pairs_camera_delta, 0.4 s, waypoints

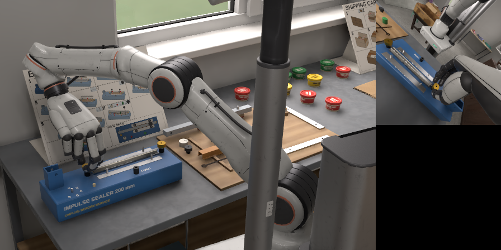R -275 99 1485, -2 89 46, 71 34 -62, 20, tips 21 46 176, 34 87 177, 8 87 176, -14 60 79, -31 59 73. Base. Camera 887, 1 -88 -47

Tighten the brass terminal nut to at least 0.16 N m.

position x=+0 y=+2 z=-1 rotation rx=+0.8 ry=-38.7 rz=-20.8 grip=+3 thumb thumb_x=+0 thumb_y=-2 thumb_z=+0 index index_x=+0 index_y=+1 index_z=+0 middle middle_x=+1 middle_y=+2 middle_z=+1 ring ring_x=+0 ring_y=-3 ring_z=+6 little little_x=+0 little_y=-1 little_z=+5 | base forward=+0 left=+0 turn_left=+0.0
